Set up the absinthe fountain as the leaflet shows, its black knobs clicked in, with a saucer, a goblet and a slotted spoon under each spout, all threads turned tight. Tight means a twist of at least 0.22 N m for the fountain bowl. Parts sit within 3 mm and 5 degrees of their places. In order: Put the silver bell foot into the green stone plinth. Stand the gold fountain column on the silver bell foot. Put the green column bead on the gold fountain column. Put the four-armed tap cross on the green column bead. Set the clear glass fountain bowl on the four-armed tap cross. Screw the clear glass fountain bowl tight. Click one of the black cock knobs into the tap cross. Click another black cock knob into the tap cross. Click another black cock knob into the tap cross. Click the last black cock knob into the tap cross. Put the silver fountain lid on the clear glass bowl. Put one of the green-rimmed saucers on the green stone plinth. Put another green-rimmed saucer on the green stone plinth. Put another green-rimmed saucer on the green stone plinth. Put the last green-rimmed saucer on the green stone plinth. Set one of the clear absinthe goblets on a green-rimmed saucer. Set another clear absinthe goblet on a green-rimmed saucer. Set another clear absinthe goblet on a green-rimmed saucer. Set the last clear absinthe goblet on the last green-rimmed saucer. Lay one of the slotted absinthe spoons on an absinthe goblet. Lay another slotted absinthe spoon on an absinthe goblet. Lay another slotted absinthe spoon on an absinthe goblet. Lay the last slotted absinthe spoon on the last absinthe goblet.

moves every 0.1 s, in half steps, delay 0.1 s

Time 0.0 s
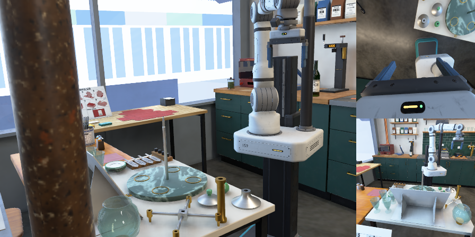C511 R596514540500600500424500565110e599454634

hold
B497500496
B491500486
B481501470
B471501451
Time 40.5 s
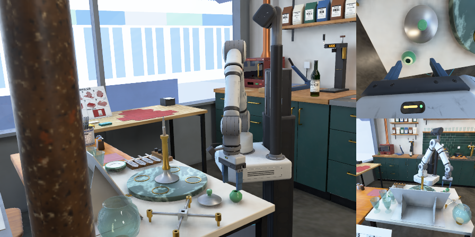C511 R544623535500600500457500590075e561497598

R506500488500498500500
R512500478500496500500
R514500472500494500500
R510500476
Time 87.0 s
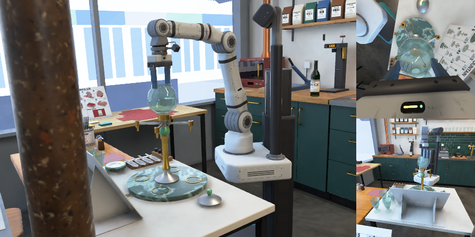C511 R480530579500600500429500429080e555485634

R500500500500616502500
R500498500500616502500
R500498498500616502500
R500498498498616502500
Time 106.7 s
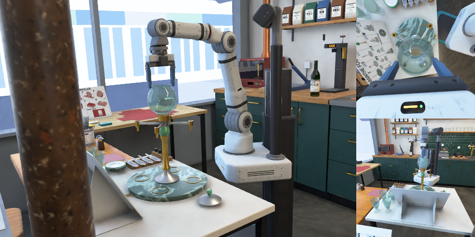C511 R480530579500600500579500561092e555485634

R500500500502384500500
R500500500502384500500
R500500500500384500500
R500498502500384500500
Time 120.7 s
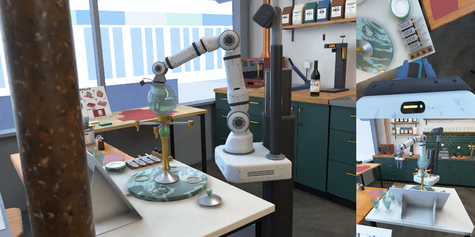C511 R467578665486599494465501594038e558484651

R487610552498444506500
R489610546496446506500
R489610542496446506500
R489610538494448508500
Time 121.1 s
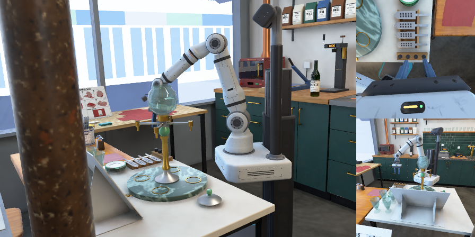C511 R465600675486598486432501573038e542488659

R490606534494452506500
R494586524496462504500
R496564514498472504500
R500532506498484504500
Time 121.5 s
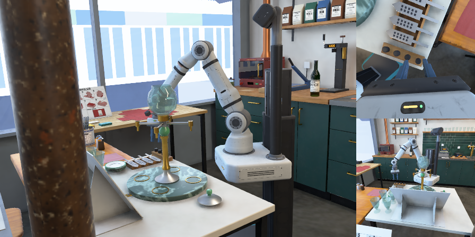C511 R463619681488597478413501550038e529495668

R500512502
R500500500500500500500
hold
hold
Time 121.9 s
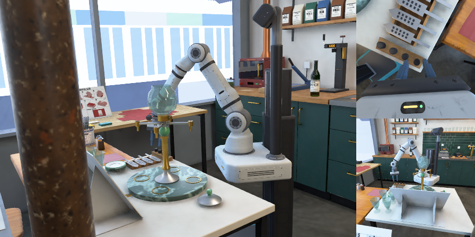C511 R463622682488597477411500546038e527496668

R502510506
R502520512
R500526512500502500500
R498522506
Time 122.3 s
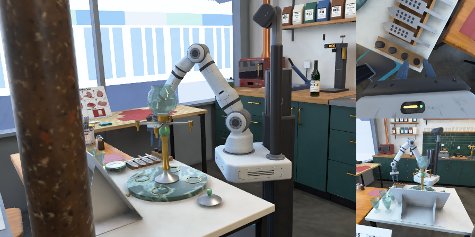C511 R463625683488597477411500546038e525498670

R500522500
R500520500
R500512500
hold
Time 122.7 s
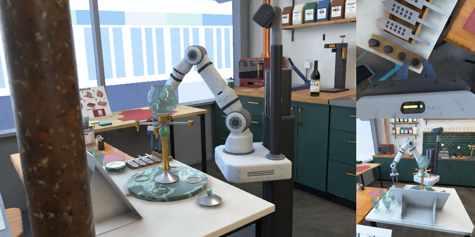C511 R463629684488597477411500546038e523499671

R502500500
R502500500500500500462
hold
hold
hold
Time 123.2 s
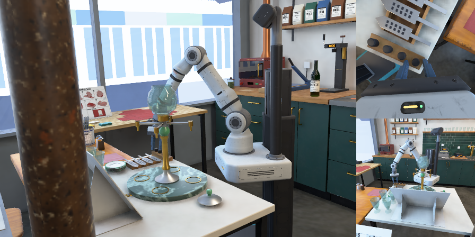C511 R463629684488597477411500546031e523499671

hold
hold
hold
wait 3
R500482500
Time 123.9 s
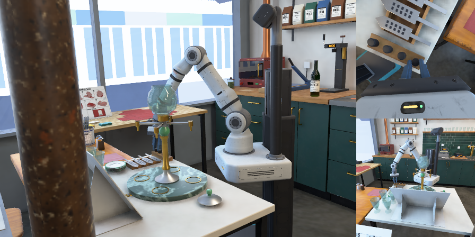C511 R463629683488597477411500546019e523499671

R500464500
R500444494500494500500
R500436484500484500500
R495424460500468498500
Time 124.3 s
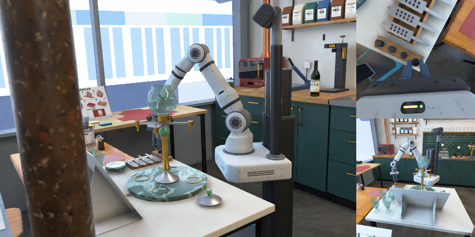C511 R463622683488597477410500544019e527497669

R493416436500454500500
R491416414500448500500
R491422404500446500500
R491430398500448498500
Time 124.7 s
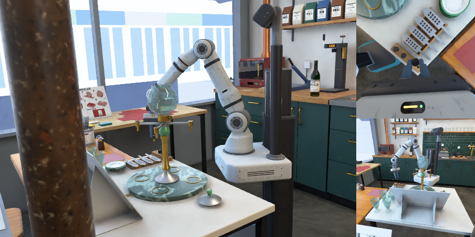C511 R462605669496597475401500515019e534492662

R490434394500448500500
R490436394498448500500
R490434394498446500500
R488436394498444498500
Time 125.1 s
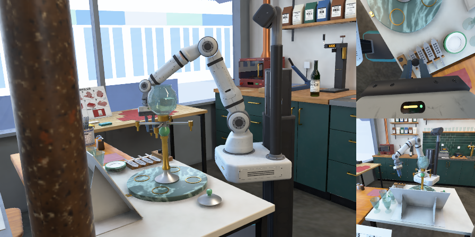C511 R460590646507597476404500474019e538489651

R488438394498444500500
R488438394498446500500
R488438394498450500500
R486438394500458500500
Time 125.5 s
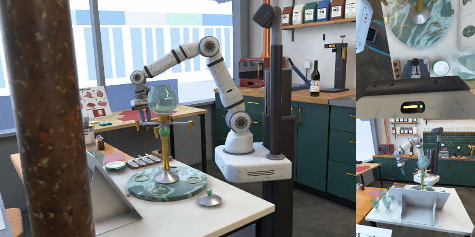C511 R458579627514597479418500443019e537489646

R486438394500464500500
R486438394498468500500
R486438394498472498500
R487440396498476498500
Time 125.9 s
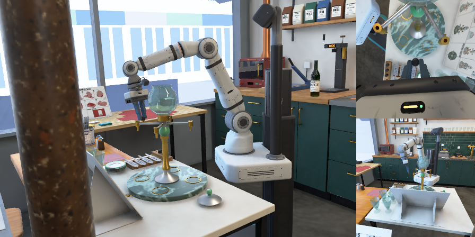C511 R454565603520597484436500423019e532492636

R487444404500480500500
R489454422500486500500
R491466444498490500500
R496482470
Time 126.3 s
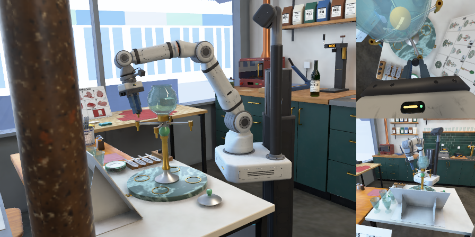C511 R452556587522597486445501416019e527496629

hold
hold
hold
R496510504
R492520506
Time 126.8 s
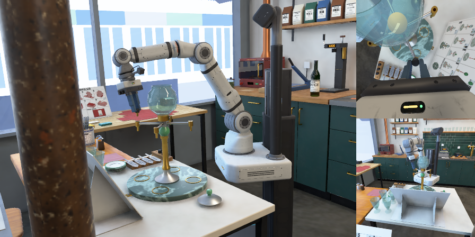C511 R452555586522597486446500416019e526497628

R494524506
R498522502
R502516500
R502510498
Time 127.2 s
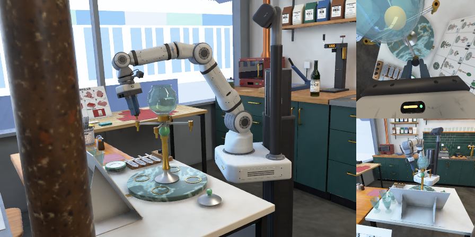C511 R451560586522597486446500416019e525497629

R502508498
R502508500
R502510500
R500508500
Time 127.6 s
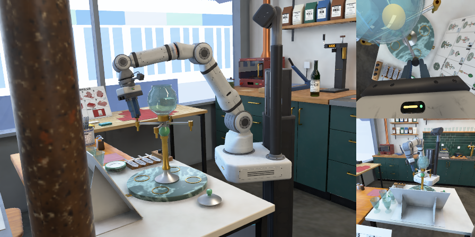C511 R451561586522597486446500416019e525497629

R500506500
hold
hold
R500510500
R500516500
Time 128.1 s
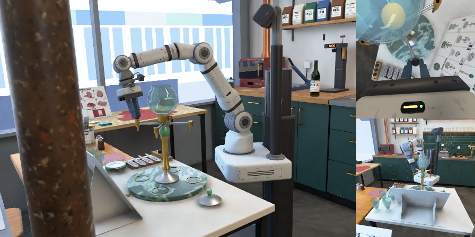C511 R451562586522597486446500416019e525497629

R500520500
R500518500
R500520500502500500500
R500522500
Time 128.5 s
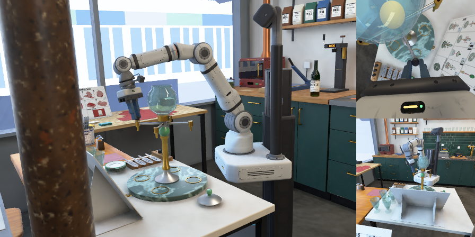C511 R451563586521597485446499416019e525497629

hold
hold
R500504500
R500498500
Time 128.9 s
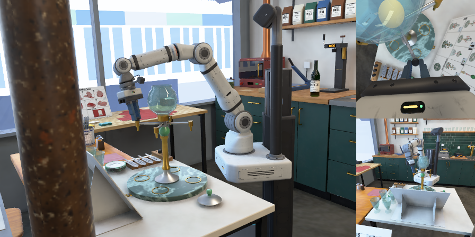C511 R451564586522597486446500416019e525497628

R500496500
hold
hold
R500496500500500500519
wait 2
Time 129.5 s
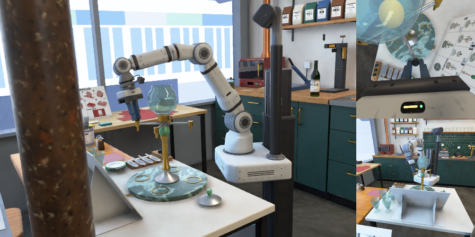C511 R451564586522597486446500416019e525497628

hold
hold
hold
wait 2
R500474500
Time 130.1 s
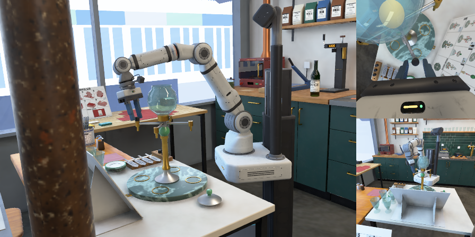C511 R451564586522597486446500416038e525497628

R502450502500502500500
R506436514500510500500
R512448532498520498500
R521478558498530498500
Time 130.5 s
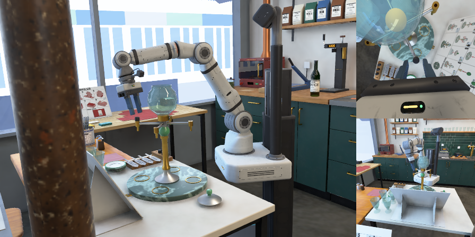C511 R452555588521597485442500418038e528495630

R529512580498536498500
R535544592500536498500
R535562596500534500500
R533576594502534500500
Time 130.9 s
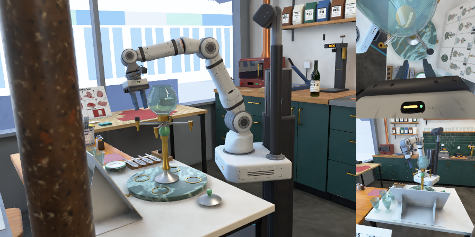C511 R458558603518596479425500434038e538489639

R533578592502534502500
R533582588502534500500
R533584586502534500500
R533588584502534500500
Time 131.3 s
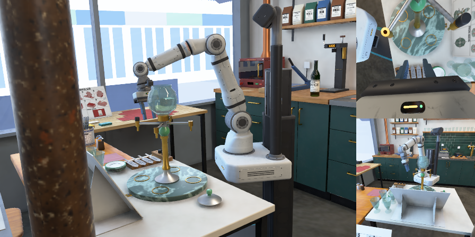C511 R464574622513596476411500454038e546487645

R533588582502534502500
R533590580502534502500
R531592580502534500500
R531594578502534500500
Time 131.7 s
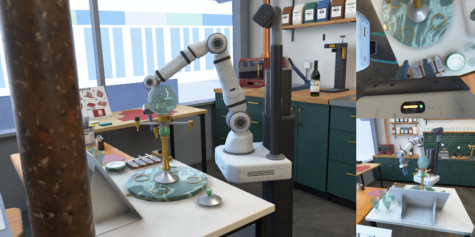C511 R471592638506596474403500477038e547486649

R529594576502536500500
R529594570502534500500
R525590564502532500500
R519576548500524500500
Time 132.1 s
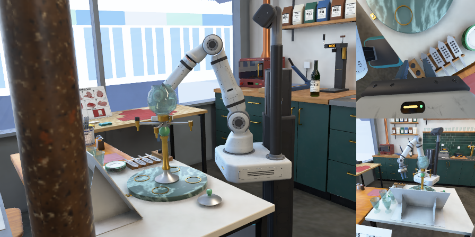C511 R477611653500597474400500500038e540489655

R512558530500516500500
R506532514502508500500
hold
hold
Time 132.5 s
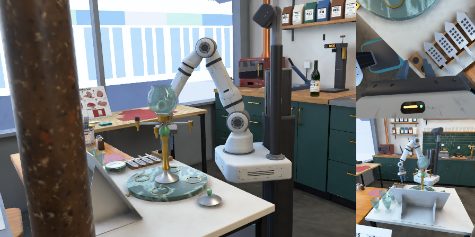C511 R479622658498597474401500511038e536490658

hold
hold
R500514498
R500526498
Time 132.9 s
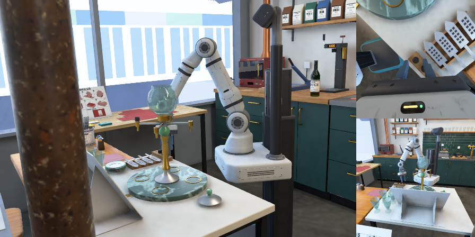C511 R479622658497597475401500511038e535491658

R500532500498500500500
R500526500
R500522500
R500518500
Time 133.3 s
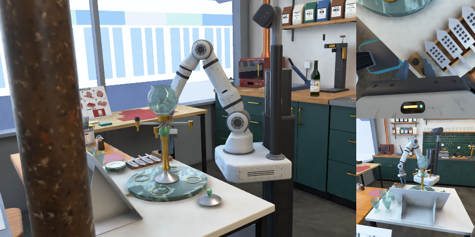C511 R479628658497597474401500511038e530493659

R500512500
hold
hold
R500498500500500500462
hold
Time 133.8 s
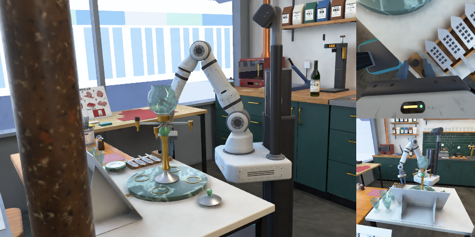C511 R479629658497597474401500511038e529494660

hold
hold
hold
hold
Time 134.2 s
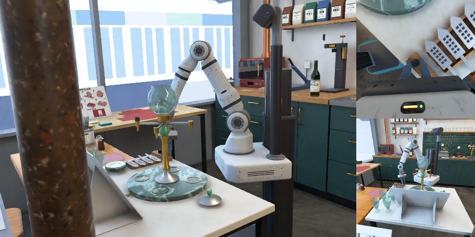C511 R479629658497597474401500511019e529494660

hold
hold
R500482500
R500462500500502500500
R496444494500510500500
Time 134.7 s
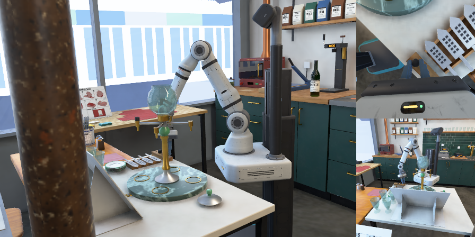C511 R479626658497597474401500511019e532492659

R490434484500520500500
R478418468500536500500
R469402456500548500500
R463396449500554500500
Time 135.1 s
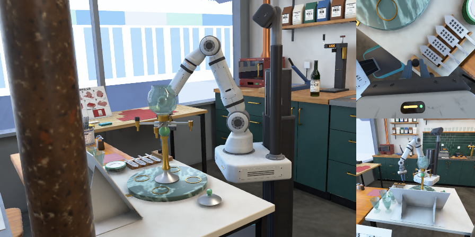C511 R475610653491597476406500533019e545487653

R463398445500556500500
R461404445498556500500
R463406445498554500500
R463410445498554500500
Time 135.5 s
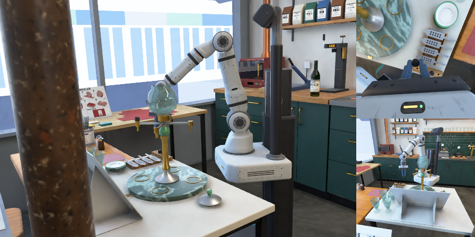C511 R468590642483597481425500566019e557484649

R463412443500554500500
R465414438500552500500
R465416438498552500500
R467418434498554500500
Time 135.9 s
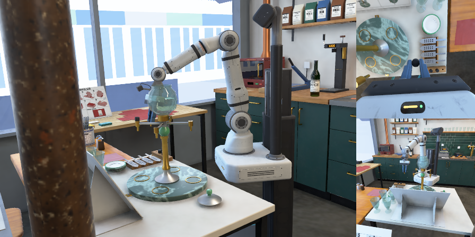C511 R461575631478597487449500586019e561484647

R467418430498556500500
R467420422500556500500
R469422416500558502500
R473426410498560502500
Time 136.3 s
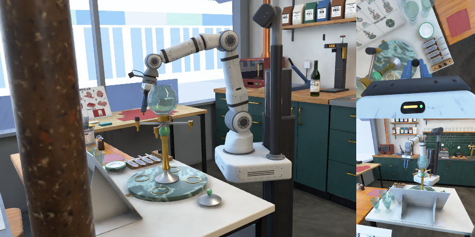C511 R454557614475597498490499599019e557484643

R477430402498562500500
R483438396498562500500
R490446390500562500500
R502456388498562500500
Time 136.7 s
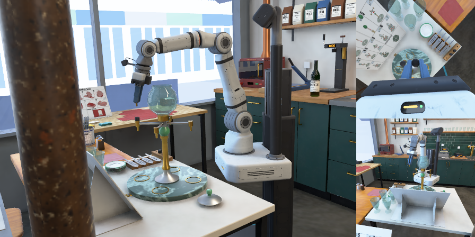C511 R450544594476597509532500595019e547487633

R510464384498562500500
R522480382498560500500
R534494383500560500500
R550516391500562500500
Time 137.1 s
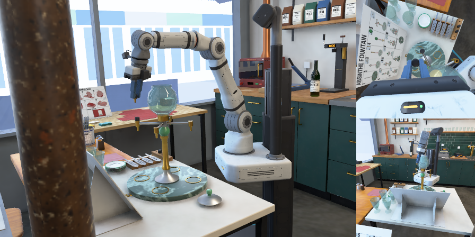C511 R454539571481597518568500573019e538494619

R563534401500562500500
R571554421498560500500
R573564441498556500500
R562562465498546500500
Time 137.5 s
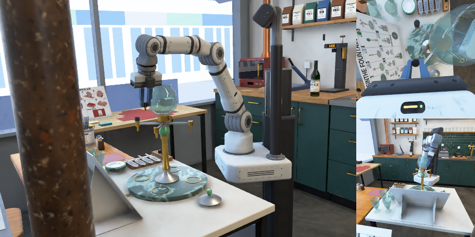C511 R468548554489596524592500540019e537498608

R546550479500534500500
R524526492500518500500
hold
hold
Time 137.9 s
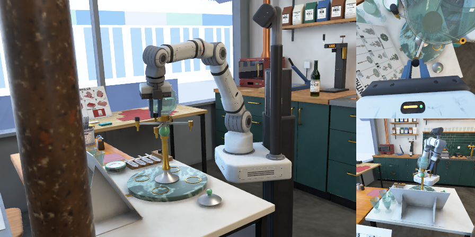C511 R474555551493596526597500525019e539498607

R500500500
hold
R500506498
R500514496498500500500
R500522496
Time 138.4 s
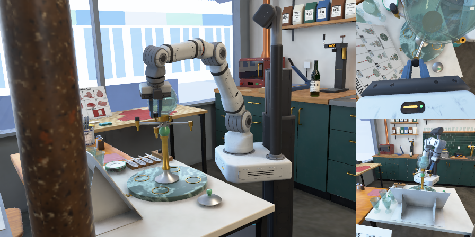C511 R474555551493596525597500525019e539498607

R500522498
R500518502
R500514504
R500510504
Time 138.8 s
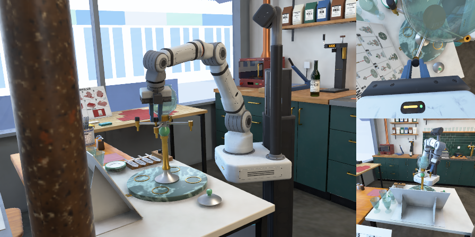C511 R474560550493597525597500525019e539498607

R500508502
R500508500
R500508500
R500508500
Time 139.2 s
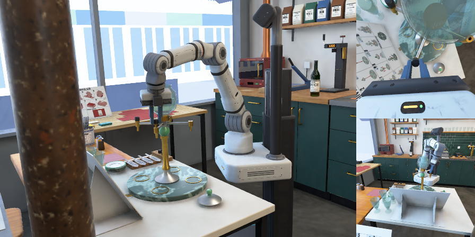C511 R474562551493597525597500525019e539498607

hold
hold
hold
R500508500
R500514500
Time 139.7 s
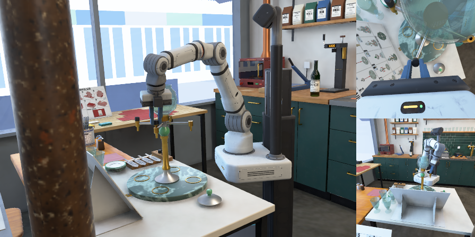C511 R474562551493597525597500525019e539498607

R500518500
R500518500
R500520500
R500520500
